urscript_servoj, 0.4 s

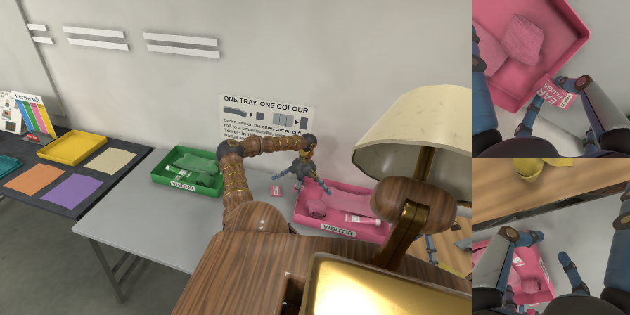R joints 58 95 -94 123 91 -84 -56, 572 -246 996, 0 0 -100, -50 86 0, 46, tips 0 -33 179, 146 0 158, 0 33 179, -146 0 157. L joints 34 93 -103 80 94 -77 41, 797 206 932, 1 0 -100, -100 6 -1, 38, tips 0 24 182, 146 0 157, 0 -34 184, -143 0 161. Torso joints 313. Base. Camera -303 141 1908, 75 28 -60, 35 -94 -1
servoj([1.0165, 1.6529, -1.6440, 2.1444, 1.5931, -1.4610, -0.9752]) # right
rq_move(195) # right
set_thumb([0.000, -0.033, 0.179]) # right
set_index([0.146, 0.000, 0.158]) # right
set_middle([0.000, 0.033, 0.179]) # right
set_ring([-0.146, 0.000, 0.157]) # right
servoj([0.6002, 1.6182, -1.7975, 1.3938, 1.6483, -1.3486, 0.7200]) # left
rq_move(205) # left
set_thumb([0.000, 0.024, 0.182]) # left
set_index([0.146, 0.000, 0.157]) # left
set_middle([0.000, -0.034, 0.184]) # left
set_ring([-0.143, 0.000, 0.161]) # left
set_torso([0.313])
set_base([0.000, 0.000, 0.0000])

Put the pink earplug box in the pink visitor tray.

servoj([1.0166, 1.6458, -1.6543, 2.1453, 1.5816, -1.4552, -0.9739]) # right
set_thumb([0.000, -0.033, 0.178]) # right
set_middle([0.000, 0.032, 0.179]) # right
set_ring([-0.146, 0.000, 0.158]) # right
servoj([0.4232, 1.5596, -1.8013, 1.0945, 1.6498, -1.3459, 0.6567]) # left
rq_move(224) # left
set_thumb([0.000, 0.020, 0.181]) # left
set_index([0.147, 0.000, 0.157]) # left
set_middle([0.000, -0.029, 0.182]) # left
set_ring([-0.146, 0.000, 0.157]) # left
set_torso([0.319])
set_base([0.000, 0.000, -0.0001])
